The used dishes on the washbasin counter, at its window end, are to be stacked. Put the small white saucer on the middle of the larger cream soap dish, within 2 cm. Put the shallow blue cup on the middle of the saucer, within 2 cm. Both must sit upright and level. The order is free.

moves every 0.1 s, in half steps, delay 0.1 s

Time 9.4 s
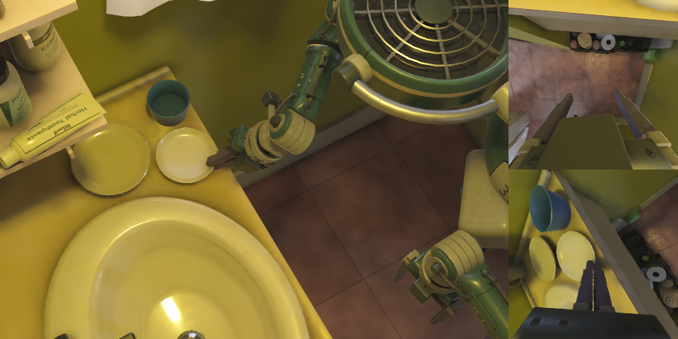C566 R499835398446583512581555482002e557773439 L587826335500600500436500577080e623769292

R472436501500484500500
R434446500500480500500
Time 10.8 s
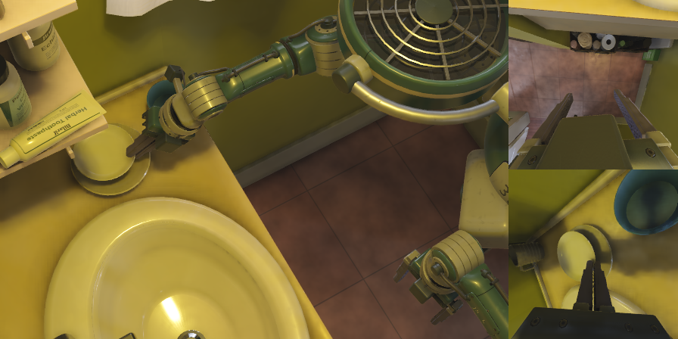C566 R464827398446584497584554505002e547770422 L587826335500600500436500577080e623769292

R503520497
R503526497
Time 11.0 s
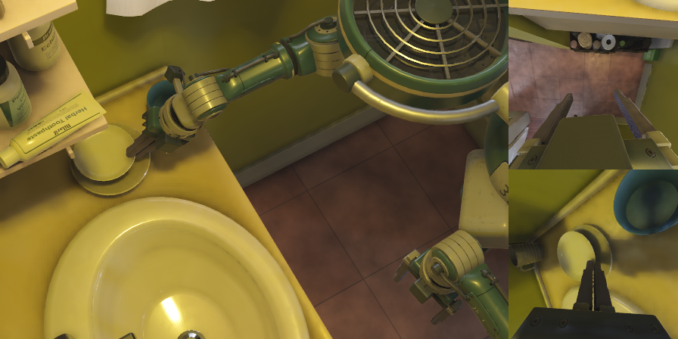C566 R464828398446584497584554505002e547770422 L587826335500600500436500577080e623769292

R503524499500500500510
R500514500500500500507
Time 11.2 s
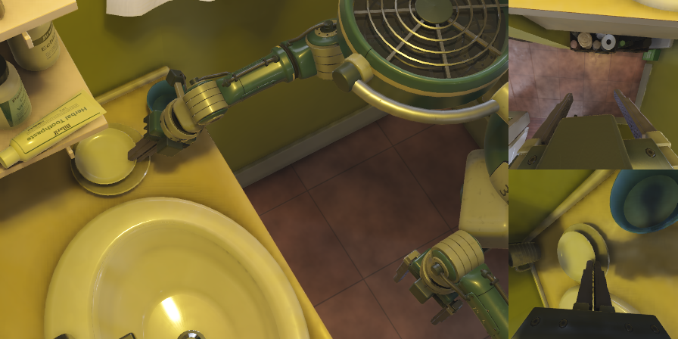C566 R464831398446584496584554505002e547771421 L587826335500600500436500577080e623769292

R500506500
hold
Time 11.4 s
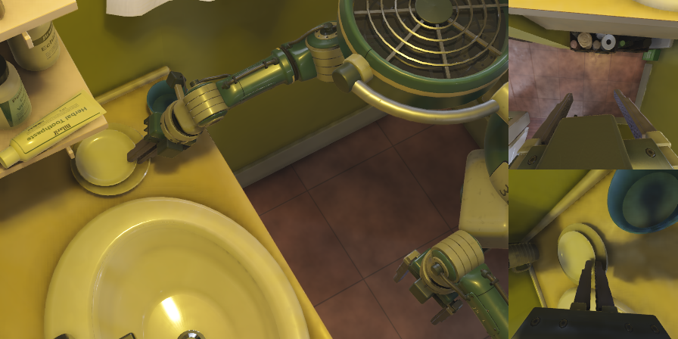C566 R464832398446584497584554505010e547772421 L587826335500600500436500577080e623769292

hold
hold
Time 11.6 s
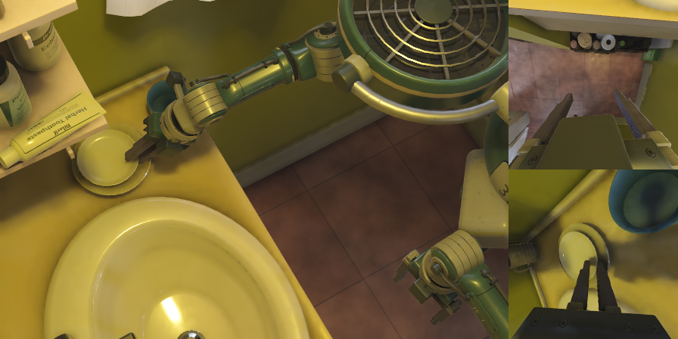C566 R464832398446584497584554505008e547772421 L587826335500600500436500577080e623769292

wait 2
R509490499
R516476502502498501522
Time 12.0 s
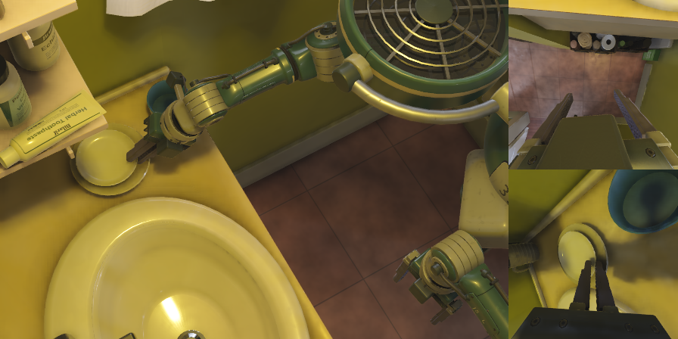C566 R464832398446584497584554505007e547772421 L587826335500600500436500577080e623769292

R518468502509488503500
R516472503519478507500
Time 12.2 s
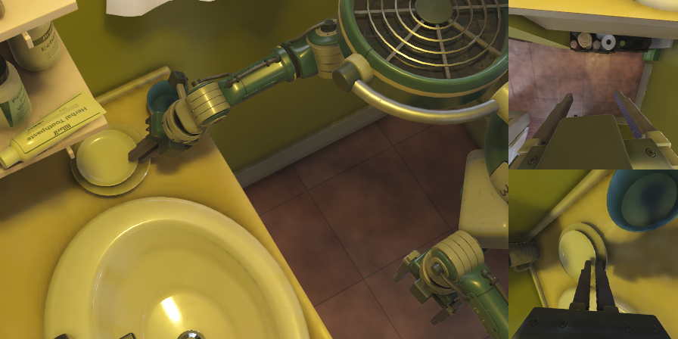C566 R465830398446584497584554506008e548772423 L587826334500600500436500577080e623769292

R514476503526470509500
R514478503529470508500
